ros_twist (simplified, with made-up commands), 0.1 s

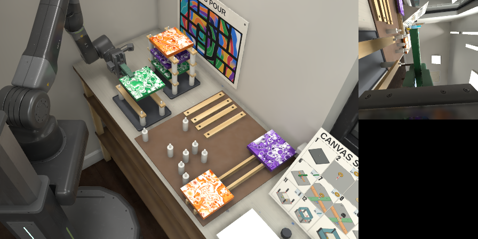R 360 -276 952, -81 -59 -1, -1 0 100, 12. Base. Camera -627 -461 1919, 63 0 -78, 0 -100 0

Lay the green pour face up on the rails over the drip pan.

twist: {linear: {x: 0.028, y: 0.026, z: -0.101}, angular: {x: 0.00, y: 0.00, z: 0.00}}
gripper: {position: 0.010}
cmd_vel: {linear: {x: 0.000, y: 0.000}, angular: {z: 0.00}}
